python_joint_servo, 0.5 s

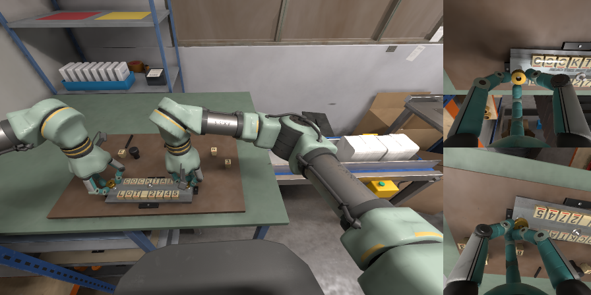R joints 79 1 -79 95 -146 128 159, 423 81 971, 0 -1 -100, 39 92 -1, 9, tips 0 -13 147, -10 2 137, -9 -12 142. L joints 94 63 -97 116 -123 104 -41, 429 325 971, 0 0 -100, 48 -88 0, 24, tips 0 24 147, 12 -12 147, -15 -9 145. Torso joints 395. Base. Head -3 45. Camera 106 -5 1432, 71 -4 -71, -6 -100 0
right.servo_j([1.383, 0.012, -1.374, 1.659, -2.546, 2.237, 2.778])
right.gripper.move(0.009)
right.move_thumb(0.000, -0.013, 0.147)
right.move_index(-0.010, 0.002, 0.137)
right.move_middle(-0.009, -0.012, 0.142)
left.servo_j([1.638, 1.094, -1.695, 2.019, -2.143, 1.812, -0.714])
left.gripper.move(0.024)
left.move_thumb(0.000, 0.024, 0.147)
left.move_index(0.012, -0.012, 0.147)
left.move_middle(-0.015, -0.009, 0.145)
torso.move(0.395)
base.move(0.000, 0.000, 0.000)
head.move(-0.060, 0.782)

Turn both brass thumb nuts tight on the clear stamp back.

right.servo_j([1.383, 0.003, -1.371, 1.651, -2.546, 2.231, 2.777])
right.gripper.move(0.023)
right.move_thumb(0.000, 0.014, 0.131)
right.move_index(-0.019, -0.011, 0.126)
right.move_middle(0.021, -0.013, 0.124)
left.servo_j([1.773, 1.076, -1.867, 2.016, -2.061, 1.705, -1.845])
left.gripper.move(0.008)
left.move_thumb(0.000, 0.020, 0.145)
left.move_index(0.010, -0.004, 0.145)
left.move_middle(-0.015, -0.009, 0.144)
torso.move(0.392)
